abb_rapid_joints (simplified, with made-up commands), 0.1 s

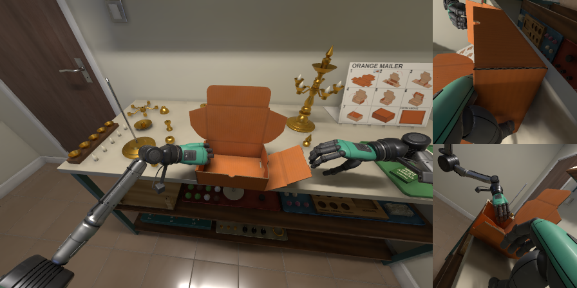R joints 43 47 -19 65 121 -96 -87, 505 -287 895, 0 57 -82, 3 82 57, 47, tips 15 16 124, 21 77 125, 4 78 126, -12 78 122, -28 81 109. L joints 22 31 -19 108 61 -54 -84, 555 114 849, 72 -9 -69, 3 100 -9, 4, tips 14 -36 123, 21 -55 124, 4 -57 125, -12 -58 122, -28 -60 110. Torso joints 229. Base. Head 7 33. Camera 150 10 1287, 75 10 -66, 11 -99 -2
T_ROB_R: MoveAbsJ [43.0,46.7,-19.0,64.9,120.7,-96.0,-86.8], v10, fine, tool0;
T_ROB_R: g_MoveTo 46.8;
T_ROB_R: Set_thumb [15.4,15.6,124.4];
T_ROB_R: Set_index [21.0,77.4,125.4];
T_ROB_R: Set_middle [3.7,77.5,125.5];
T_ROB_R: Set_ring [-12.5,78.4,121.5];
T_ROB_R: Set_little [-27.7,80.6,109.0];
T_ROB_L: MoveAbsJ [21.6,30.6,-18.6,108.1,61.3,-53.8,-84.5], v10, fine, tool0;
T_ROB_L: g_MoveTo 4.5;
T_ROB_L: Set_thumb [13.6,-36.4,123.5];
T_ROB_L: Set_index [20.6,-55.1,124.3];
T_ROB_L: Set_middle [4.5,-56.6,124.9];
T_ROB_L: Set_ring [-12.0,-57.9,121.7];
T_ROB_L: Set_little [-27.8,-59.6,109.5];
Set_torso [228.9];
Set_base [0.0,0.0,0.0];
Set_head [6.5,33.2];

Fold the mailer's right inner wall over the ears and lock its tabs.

T_ROB_R: MoveAbsJ [43.1,46.6,-19.0,64.9,120.6,-96.0,-86.7], v10, fine, tool0;
T_ROB_R: g_MoveTo 47.3;
T_ROB_R: Set_thumb [15.3,15.3,124.4];
T_ROB_R: Set_index [21.0,77.5,125.4];
T_ROB_R: Set_middle [3.7,77.4,125.6];
T_ROB_R: Set_ring [-12.7,78.0,121.6];
T_ROB_R: Set_little [-27.8,79.9,108.7];
T_ROB_L: MoveAbsJ [20.6,30.4,-18.7,107.9,61.2,-52.3,-86.0], v40, fine, tool0;
T_ROB_L: g_MoveTo 0.0;
T_ROB_L: Set_thumb [16.0,-55.4,115.7];
T_ROB_L: Set_index [20.1,-46.3,120.7];
T_ROB_L: Set_middle [4.6,-51.7,122.7];
T_ROB_L: Set_ring [-11.7,-55.2,120.7];
T_ROB_L: Set_little [-27.8,-58.8,109.3];
